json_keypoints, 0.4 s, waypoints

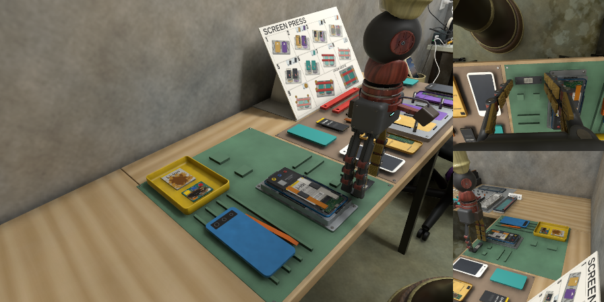R 423 123 36, 1 0 -100, 46 89 0, 75. Camera 479 691 437, 34 -78 -52, -93 -35 -9
{"arm": {"points": [421.5, 123.4, 155.6, 400.6, 81.0, 35.5, 444.5, 165.4, 35.7]}}

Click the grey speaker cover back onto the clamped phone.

{"arm": {"points": [421.9, 123.4, 142.8, 400.7, 81.0, 22.7, 444.7, 165.4, 22.9]}}
